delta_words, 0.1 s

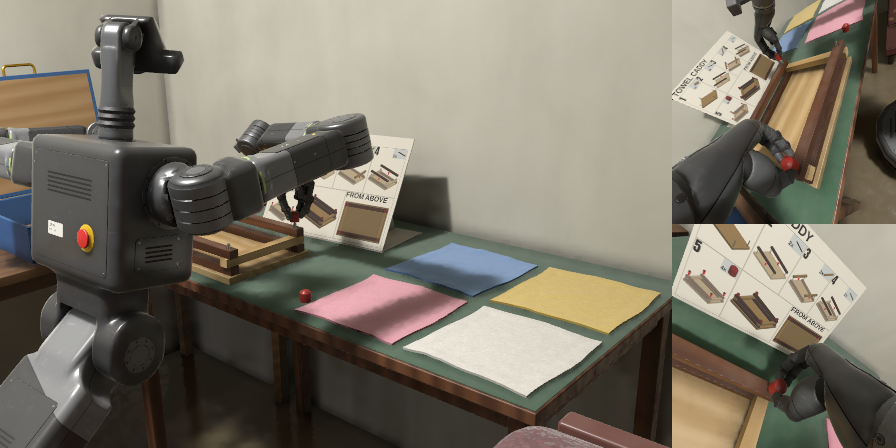R -114 472 1670, 0 100 0, 76 0 65, 15, tips 16 32 124, 24 62 125, 7 60 125, -10 43 56, -22 41 51. L -487 480 1747, 0 100 0, -100 0 -9, 14, tips 15 -31 124, 25 -60 125, 6 -60 125, -11 -43 56, -22 -41 51. Base. Camera 1349, -1 29 96, 100 3 0

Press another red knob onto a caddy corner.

R right 0 close 14t504527489i497484494m499488495r500500500l500500500 L down 3 near 1 close 13t505471488i495518492m499513493r500500500l501501501 B500500500
